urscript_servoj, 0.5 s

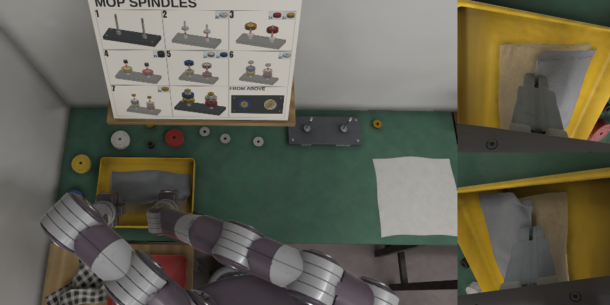R joints -62 59 27 51 -38 39 6, 393 252 41, 42 -4 -91, -90 7 -42, 2. L joints 44 49 13 111 -64 -21 -73, 400 423 41, 41 -4 -91, 91 -7 41, 2. Torso joints 738. Base. Camera 108 96 1287, 32 -2 -95, -7 -100 -1
servoj([-1.0813, 1.0250, 0.4790, 0.8898, -0.6670, 0.6799, 0.1048]) # right
rq_move(250) # right
servoj([0.7740, 0.8556, 0.2237, 1.9367, -1.1244, -0.3599, -1.2793]) # left
rq_move(249) # left
set_torso([0.738])
set_base([0.000, 0.000, 0.0000])

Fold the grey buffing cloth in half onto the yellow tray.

servoj([-1.1148, 1.0224, 0.5079, 0.8981, -0.6887, 0.6670, 0.1650]) # right
rq_move(252) # right
servoj([0.8145, 0.8461, 0.2873, 1.9331, -1.0532, -0.3861, -1.3983]) # left
rq_move(252) # left
